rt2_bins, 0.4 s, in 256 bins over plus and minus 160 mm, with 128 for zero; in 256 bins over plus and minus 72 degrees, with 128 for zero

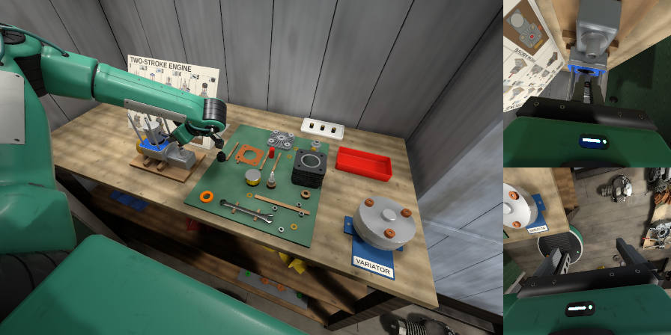R 397 -423 254, 0 0 -100, 0 -100 0, 110. L 524 470 132, -2 82 -58, -100 -2 1, 11. Base. Head 22 46. Camera 128 29 549, 64 26 -73, 37 -93 0

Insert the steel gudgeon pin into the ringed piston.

0 128 128 128 128 128 128 0 128 134 128 128 128 128 239 128 128 128 128 128
